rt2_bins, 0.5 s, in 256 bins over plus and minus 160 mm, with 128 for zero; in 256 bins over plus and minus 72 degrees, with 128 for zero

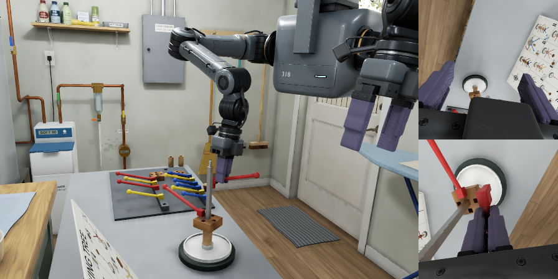R 429 -20 214, 19 3 -98, -98 -10 -19, 8. L 522 413 434, 12 -10 -99, 98 -15 13, 94. Base. Camera 1037 610 550, -64 -73 -24, -76 65 4

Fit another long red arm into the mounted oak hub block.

0 156 178 108 128 128 132 254 128 128 128 128 128 128 0 128 128 128
